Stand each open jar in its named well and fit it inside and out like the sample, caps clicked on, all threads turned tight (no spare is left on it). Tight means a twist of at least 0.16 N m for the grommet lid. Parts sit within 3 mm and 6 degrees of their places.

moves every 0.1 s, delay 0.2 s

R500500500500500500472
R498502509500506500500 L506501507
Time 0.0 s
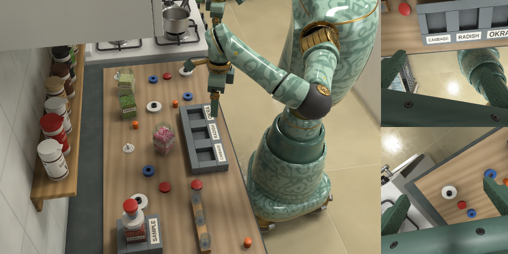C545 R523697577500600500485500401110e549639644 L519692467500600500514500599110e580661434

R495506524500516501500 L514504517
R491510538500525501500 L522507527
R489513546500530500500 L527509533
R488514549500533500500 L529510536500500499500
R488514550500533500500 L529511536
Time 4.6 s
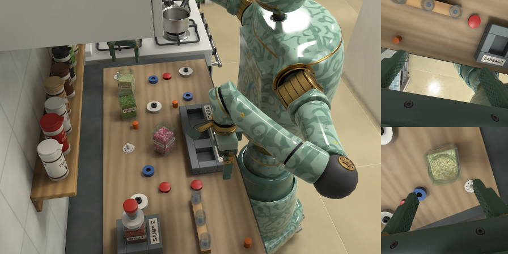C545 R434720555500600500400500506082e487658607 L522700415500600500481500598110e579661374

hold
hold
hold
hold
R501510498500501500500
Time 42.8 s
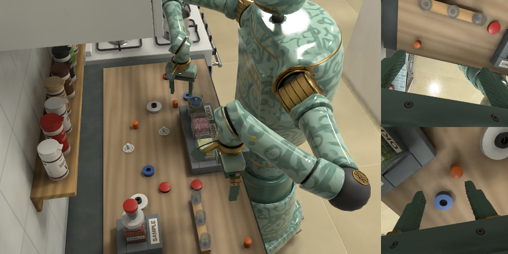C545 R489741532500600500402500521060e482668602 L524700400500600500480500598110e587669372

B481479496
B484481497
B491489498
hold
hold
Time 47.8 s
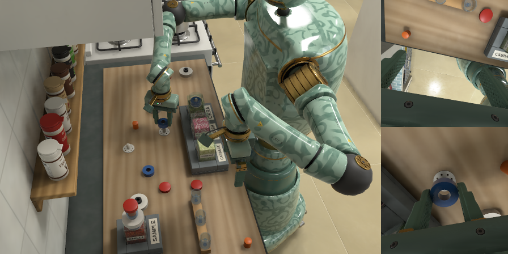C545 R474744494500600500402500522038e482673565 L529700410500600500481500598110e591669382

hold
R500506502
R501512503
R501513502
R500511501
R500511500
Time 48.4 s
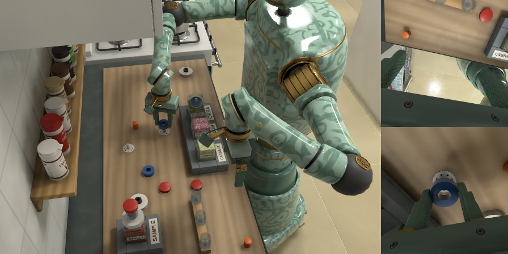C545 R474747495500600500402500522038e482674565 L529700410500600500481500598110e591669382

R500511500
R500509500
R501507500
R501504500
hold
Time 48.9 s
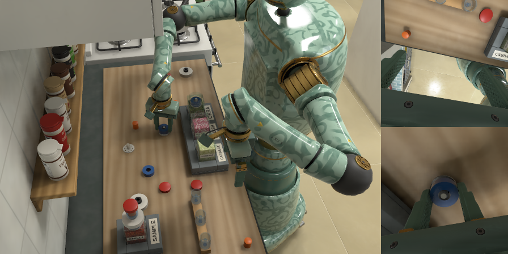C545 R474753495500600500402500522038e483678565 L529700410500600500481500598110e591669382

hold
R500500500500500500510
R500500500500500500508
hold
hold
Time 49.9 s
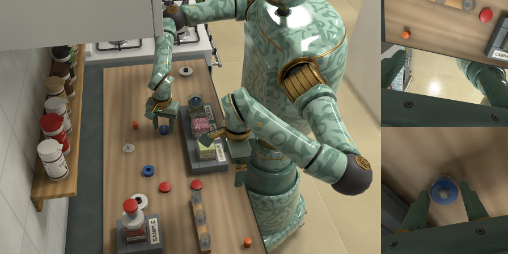C545 R474752495500600500402500522046e483677565 L529700410500600500481500598110e591669382

R500499500
hold
R501499500500500500460
R500500501500500500460
R500500501500500500460
R500500500500500500486
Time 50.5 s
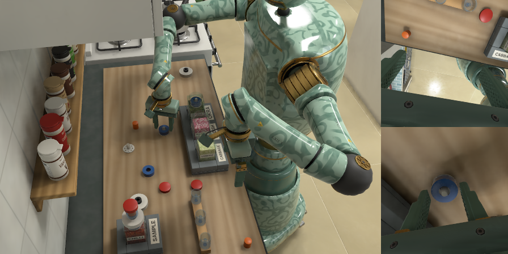C545 R474751495500600500402500522029e482676565 L529700410500600500481500598110e591669382

hold
hold
R501491500
R501474500
R503459500
R508451499
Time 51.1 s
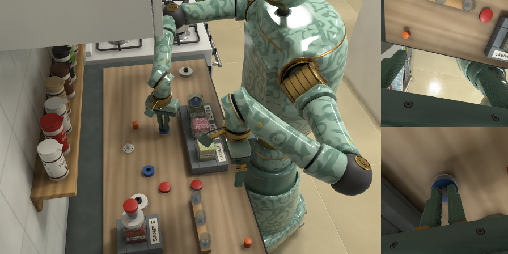C545 R474748495500600500402500522011e482676565 L529700410500600500481500598110e591669382

R514450496
R522451493
R531457490
R537464488
R543472486
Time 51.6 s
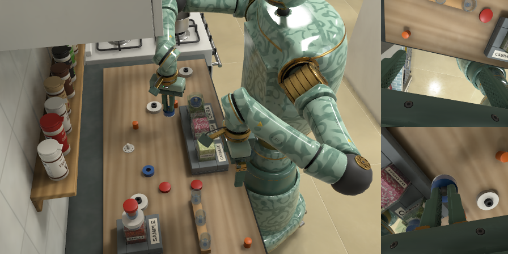C545 R481723493500600499402500522011e483660565 L529700410500600500481500598110e591669382

R547481484
R544493485
R534505489
R521509494
R508505498
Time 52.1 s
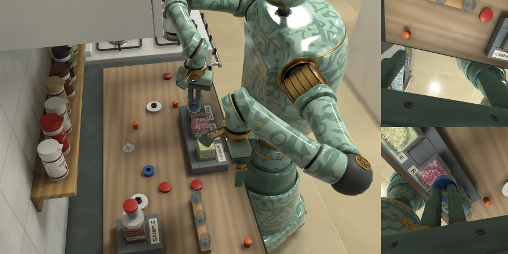C545 R504713485500600500402500522011e486653557 L529700410500600500481500598110e591669382

hold
hold
R501505500
R501512500e498512499
R501516500
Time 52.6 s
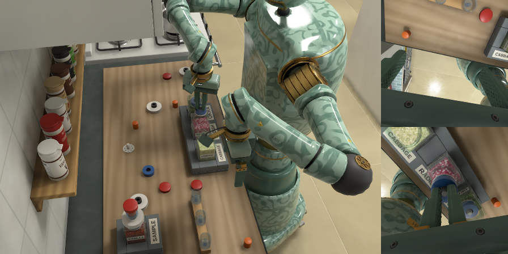C545 R508715484500600500402500522011e487654554 L529700410500600500481500598110e591669382

R500518500
R500519500
R500519500
R500514500
R500508500
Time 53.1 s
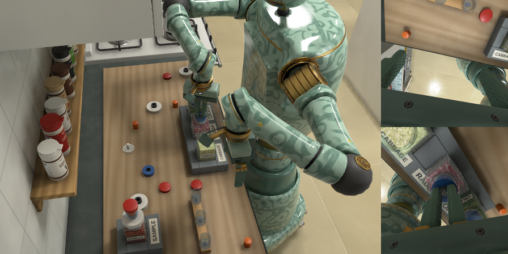C545 R508725484500600500402500522011e486661553 L529700410500600500481500598110e591669382

R501504501
hold
hold
hold
R500500500
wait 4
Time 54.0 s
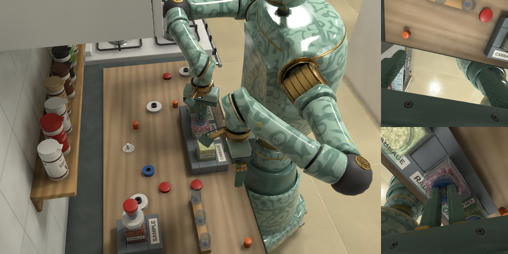C545 R508728484500600500402500522011e486663553 L529700410500600500481500598110e591669382

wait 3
R500500500500500500510
R500500500500500500503
R501498500
R500494501
R500488501
R501482501
R501481500
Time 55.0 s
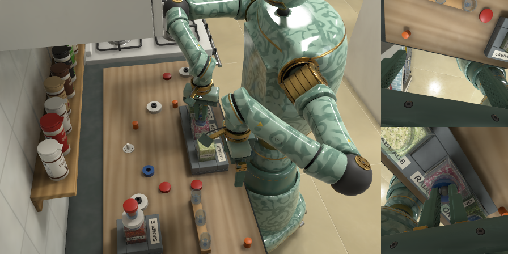C545 R508727484500600500402500522014e486662553 L529700410500600500481500598110e591669382

R500487500
hold
hold
hold
hold
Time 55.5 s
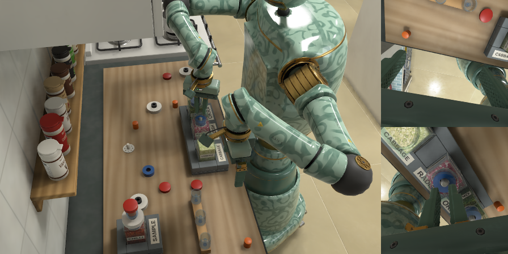C545 R508720484500600500402500522014e486658554 L529700410500600500481500598110e591669382

R495497516 L488508508500502500460
R490493533 L475517516500504500460
R486491545 L466522522500505500460
R485491550 L462525525500506501485
R487490552 L461526524500507501500
R488490553 L460527524500507501500
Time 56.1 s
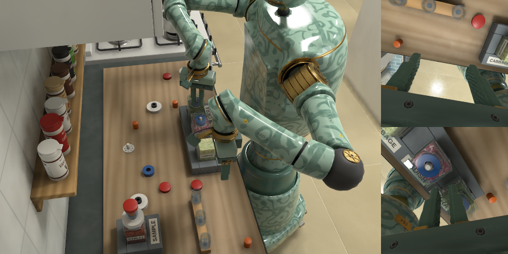C545 R504718496500600499402500522014e483656566 L520706416501600500486500599065e582663381

R490490554 L459527525500506501500
R490490555501500500500 L459527526500506501500
R492490554 L460526525501507501500
R494489555 L460527525501507501500
R496489555 L460527525500506501500
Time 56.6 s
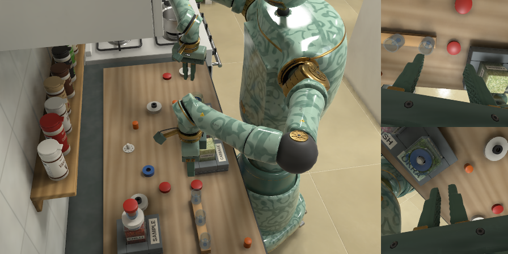C545 R496713524500600499402500522014e485653596 L498721428501600499497501600059e556655387

R497489554 L459527525500506502500
R499490555 L459527525500507502500
R500490555 L460526524500507501500
R502490555 L466522521500505501500
R503490555 L474518517501504501500e478511523
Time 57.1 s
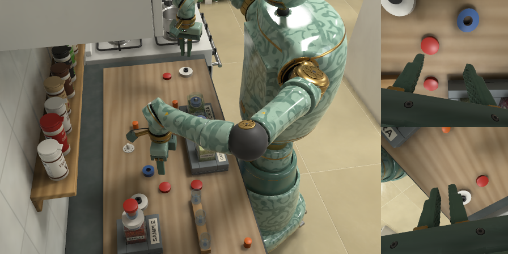C545 R493707553500600499402500522014e500652626 L476736441501600500510500600059e532661399

R504489554 L486509509
R506490552 L495502503500501501500
R506492545502500500500
R505493535
R503496520 L500500500
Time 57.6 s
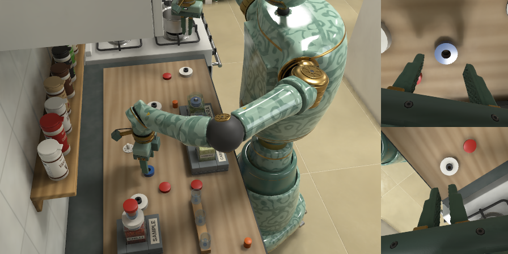C545 R494702579500600498402501522014e524659647 L465743447501600500516500599059e522665409

hold
hold
hold
L500512501
L499524502
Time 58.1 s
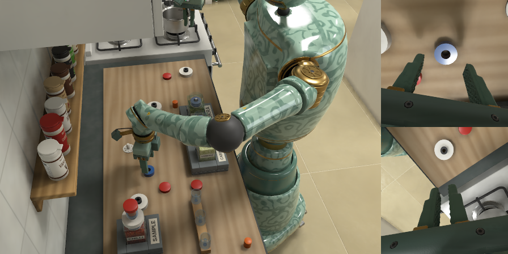C545 R495700591500600500402500522014e532663651 L465743448500600500516500599059e522665409

L499526501
L499521500
L501512500
L501504500
hold
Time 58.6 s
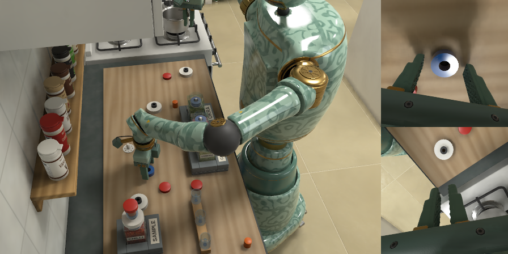C545 R495700591500600500402500522014e532662651 L464752448500600500516500599059e520671410

hold
hold
L500499500500500500473
hold
hold
hold
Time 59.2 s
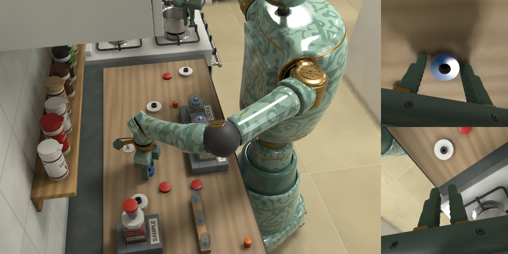C545 R495700591500600500402500522014e532662651 L464754448500600500516500599039e520672410

L500497501
L496485507500501500500
L489473515500503500500
L480471527500506500500
L473477537500508500500
L468484543500510500500
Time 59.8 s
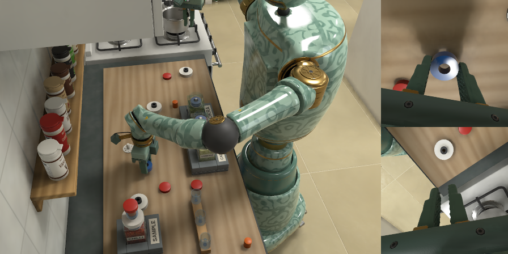C545 R495700591500600500402500522014e532662651 L462748451500600500518500598038e519669413

L468492542500510500500
L474501535500508501500
L482508525500505501500
L491508513500503501500
hold
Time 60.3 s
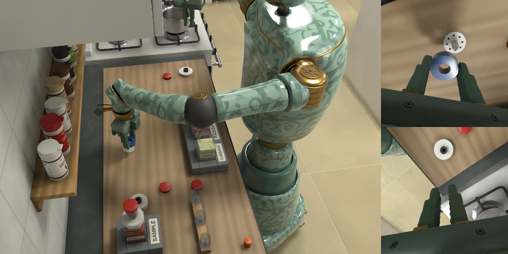C545 R495700591500600500402500522014e532662651 L446742471501600500533500594038e507671435

hold
hold
hold
hold
L500506500
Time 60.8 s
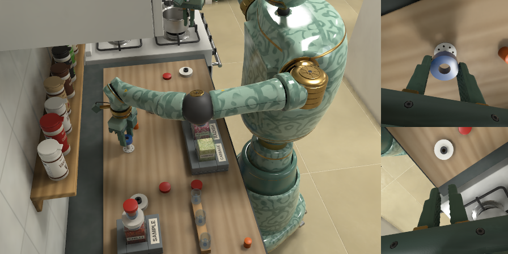C545 R495700591500600500402500522014e532662651 L444744474500600500536500593038e506673440

L501512501
L501513501
L500512500
L501511500
L501510500
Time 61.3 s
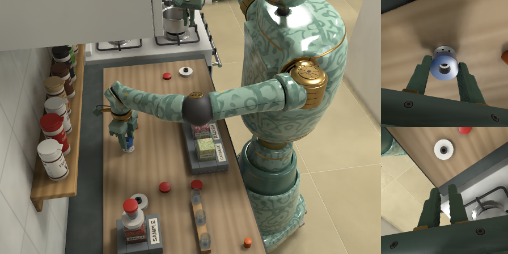C545 R495700591500600500402500522014e532662651 L444748475500600500536500593038e506675441

L500509499
L500508500
hold
hold
hold
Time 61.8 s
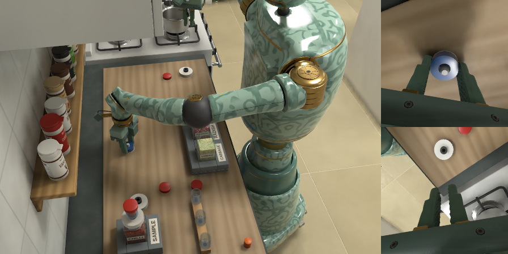C545 R495700591500600500402500522014e532662651 L444754475500600500536500593038e506679442

L501500500500500500510
L501500500500500500508
hold
hold
L500496500
L500489500e499490498
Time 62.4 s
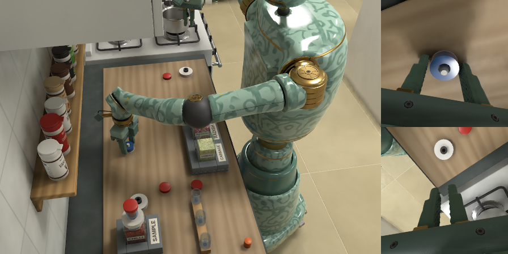C545 R495700591500600500402500522014e532662651 L444754475500600500536500593046e506679442

L500488500
L500493499
R500499500
hold
hold
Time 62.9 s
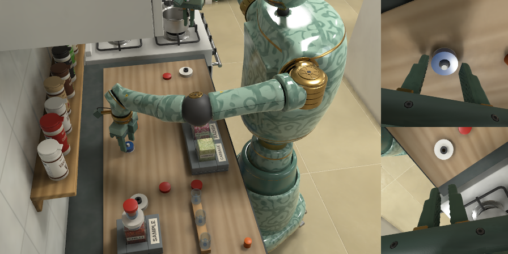C545 R495700591500600500402500522014e532663651 L444750475500600500536500593046e506676441

hold
L500500500500500500460
L500500500500500500460
L501500500500500500464
hold
L502497500
L509487498
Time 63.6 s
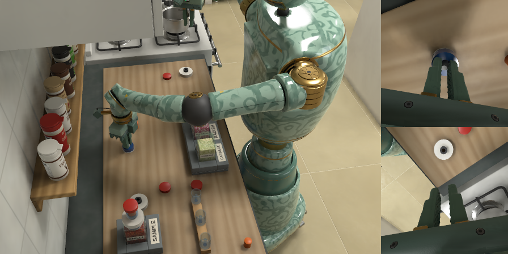C545 R495700591500600500402500522014e532663651 L444750474500600500536500593010e506676441

L519475495
L531468493
L540467491500500500500
L544468490
L546469490
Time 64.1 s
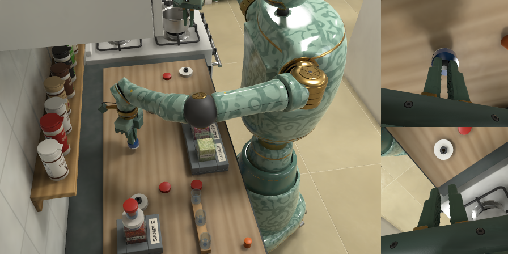C545 R495700591500600500402500522014e532663651 L451742473499600500536500593010e508669432

L546470490
L546471489e523472473
L547472489
L547473490
L548474490
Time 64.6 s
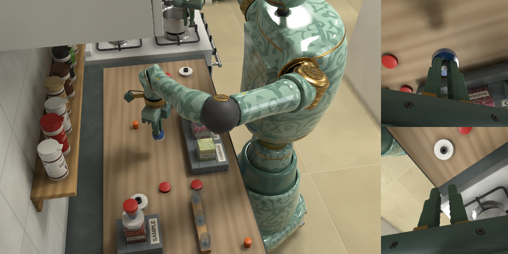C545 R495700591500600500402500522014e532663651 L474726468499600500536501593010e520654413

L549476489
L550479489
L549484489
L539497492
L526508495
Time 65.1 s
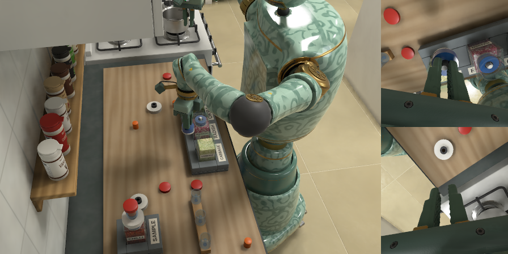C545 R495700591500600500402500522014e532663651 L500713463499600500536501593010e536644401

L513508497
L504503499
hold
hold
L501505499
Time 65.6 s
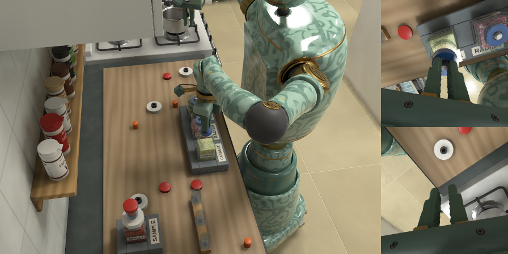C545 R495700591500600500402500522014e532663651 L512714461500600500536500593010e543644397

L501512499501500500500
L500517499
L500519499
L500519500
L501518501
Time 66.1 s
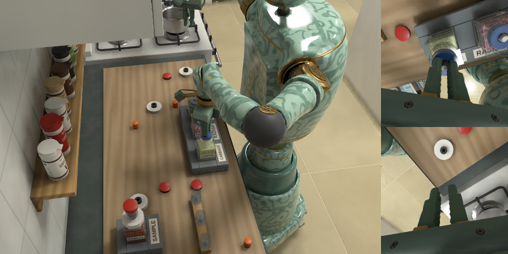C545 R495700591500600500402500522014e532663651 L512720460500600500536500593010e542647396

L501514500
L500509500
L500504500
hold
hold
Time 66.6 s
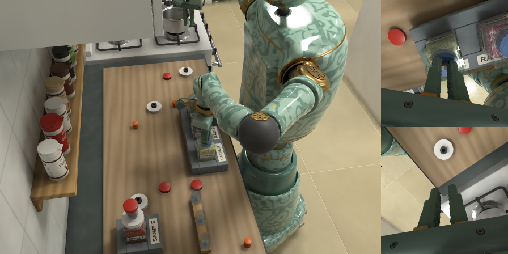C545 R495700591500600500402500522014e532663651 L512727461500600501536500593010e539652396

L500500500500500500510
L500500500500500500503
L501497500
L501491500
L500484500
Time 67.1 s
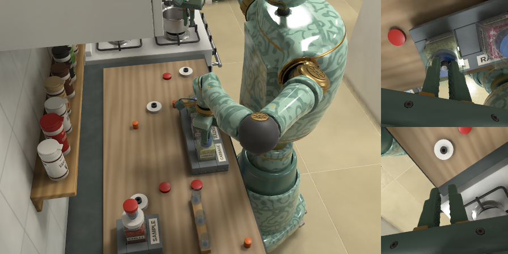C545 R495700591500600500402500522014e532663651 L512727461500600501536500593013e539652396

L500480500
L500483500
L500491500
hold
hold
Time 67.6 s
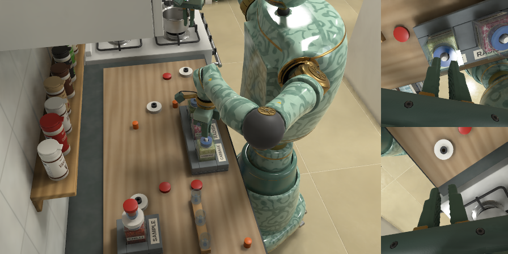C545 R495700591500600500402500522014e532663651 L512720461500600500536500593013e541648396

L490494491500500500540
L478490481500500500540
L467496473500500500540
L461506469500500500524
L459513467
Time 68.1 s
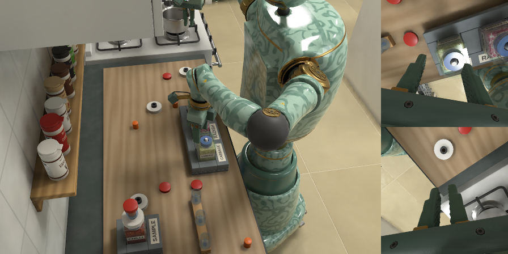C545 R495700591500600500402500522014e532663651 L506717455500600501536499593066e543648395

L458516467
L459518467
L460520467
L460521467
L460522468499500501500
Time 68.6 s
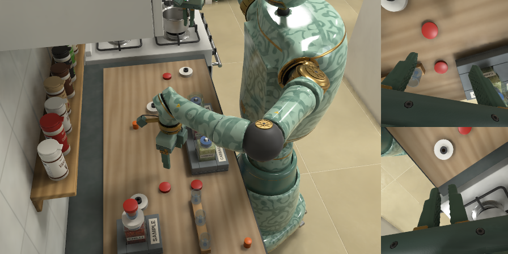C545 R495700591500600500402500522014e532663651 L484725437501600501536499593078e542655394

L461524469
L463524471
L469523476
L477521482
L488513491
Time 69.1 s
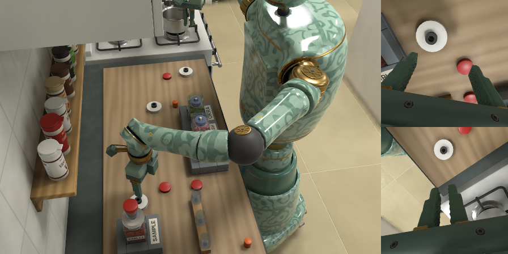C545 R495700591500600500402500522014e532663651 L464737420501600501536499593078e533665398

L496504498
L500500500
hold
L500501500
L499508500
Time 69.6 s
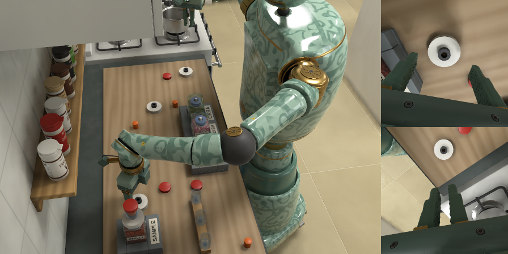C545 R495700591500600500402500522014e532663651 L460741417500600500536500593078e529669401

L499516500
L499522500
L500524501
L500520500
L501514500e496504503
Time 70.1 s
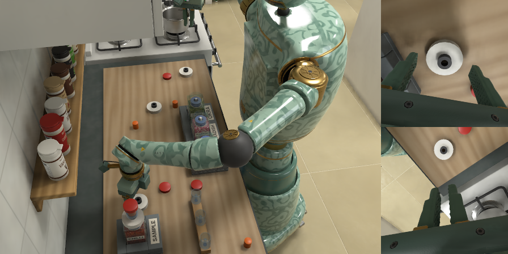C545 R495700591500600500402500522014e532663651 L459749417500600500536500593078e528672402

L501507500
hold
hold
hold
L500499500500500500476
hold
